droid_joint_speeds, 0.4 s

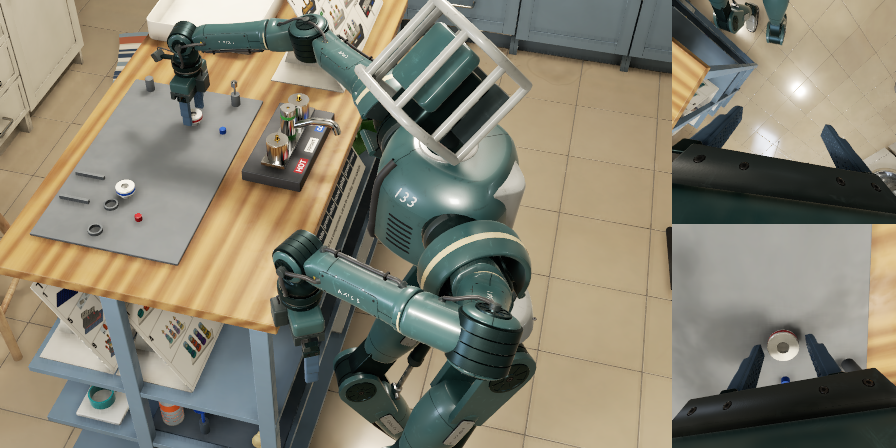R joints 79 75 -91 50 -85 80 6, 404 -670 41, 0 0 -100, -53 -85 0, 59. L joints -26 127 46 123 125 -83 53, 343 236 257, 0 0 -100, 0 100 0, 110. Torso joints 404. Base. Camera 529 1164 1485, -18 -68 -71, -97 25 0

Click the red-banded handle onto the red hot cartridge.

[-0.04, -0.02, -0.01, -0.03, 0.03, -0.04, -0.02, 0.70, 0.00, 0.00, 0.00, 0.00, 0.00, 0.00, 0.00, 0.00, 0.000, 0.000, 0.000, 0.000]
